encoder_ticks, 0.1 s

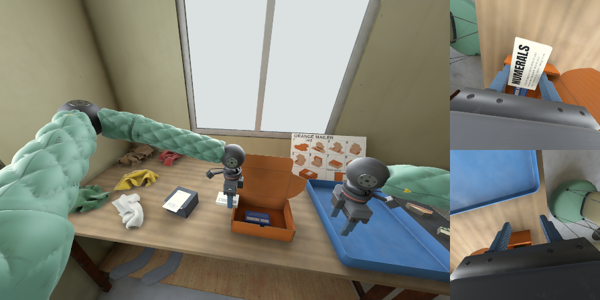R joints 100 63 -103 132 -89 84 -27, 571 -261 161, 0 0 -100, -100 -10 0, 60. L joints 106 43 -112 127 92 -75 -4, 596 120 140, 0 1 -100, 100 8 0, 58. Torso joints 636. Base. Camera 149 23 622, 85 23 -48, 26 -96 0
3191,2766,871,3549,1031,2999,1736,60,3249,2543,778,3492,3096,1196,1999,58,636,0,0,2048

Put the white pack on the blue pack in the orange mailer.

3191,2767,871,3552,1029,2998,1737,60,3239,2455,798,3453,3110,1204,2047,54,637,0,0,2048
